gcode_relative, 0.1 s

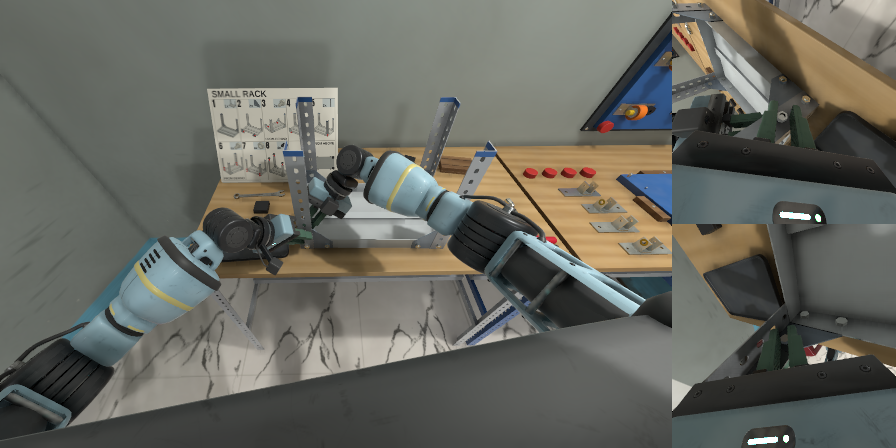R 578 -12 81, -13 62 -77, -14 -78 -61, 12. L 541 1 74, 33 -65 -68, 13 75 -65, 18. Base. Head -10 49. Camera 140 -13 577, 65 -11 -75, -17 -99 0

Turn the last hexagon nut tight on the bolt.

T1 G91 G1 X0.0 Y0.0 Z0.0 A0.0 B0.0 C0.0 S0.0
T2 G91 G1 X-0.3 Y-0.4 Z-0.4 A4.0 B-0.6 C0.1 S0.1
